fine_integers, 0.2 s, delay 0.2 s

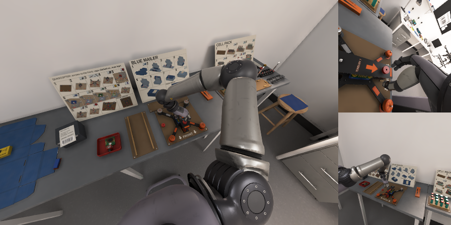R 412 -223 109, 0 0 -100, -53 -85 0, 42, tips 13 12 104, 20 67 105, 6 67 106, -8 34 55. Base. Head -22 55. Camera 118 -28 664, 53 -21 -82, -38 -93 0
41206,-22346,10856,-30171,8635,10,4225,1272,1201,10433,1979,6664,10512,576,6709,10554,-843,3410,5527,0,0,0,-3847,9614

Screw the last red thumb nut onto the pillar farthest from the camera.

42270,-20235,10870,-30284,-8399,23,4246,1283,1176,10433,1977,6710,10513,578,6715,10550,-842,3410,5538,-4,-3,0,-3845,9613
